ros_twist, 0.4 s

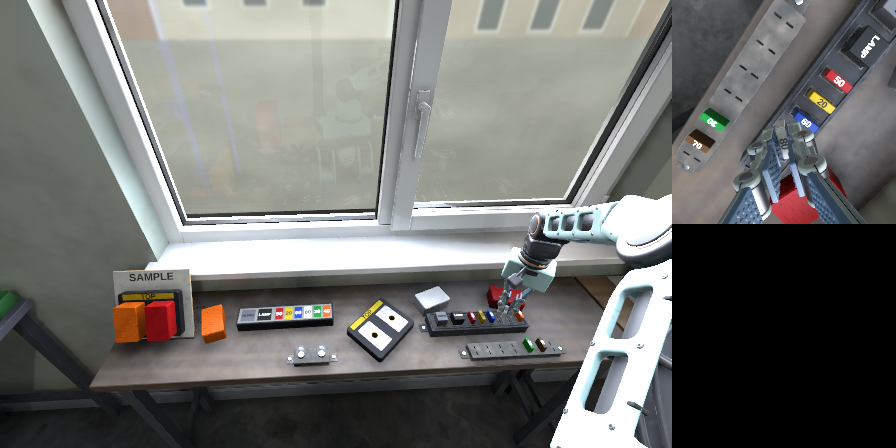R 601 -191 104, 0 0 -100, 39 92 0, 8. Base. Camera 5 153 778, 78 17 -60, 22 -98 0

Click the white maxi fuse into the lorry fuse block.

twist: {linear: {x: 0.043, y: -0.020, z: -0.016}, angular: {x: 0.00, y: 0.01, z: 1.33}}
gripper: {position: 0.000}
cmd_vel: {linear: {x: 0.000, y: 0.000}, angular: {z: 0.000}}
